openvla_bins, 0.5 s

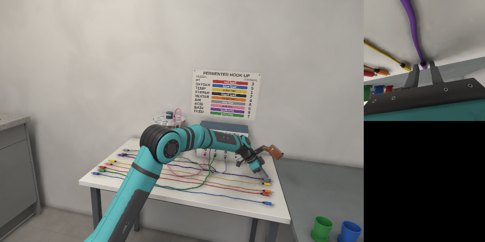R 446 300 1225, 61 79 6, 26 -28 92, 27. Camera 652, 4 -95 -30

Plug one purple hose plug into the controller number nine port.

128 128 128 128 128 128 0
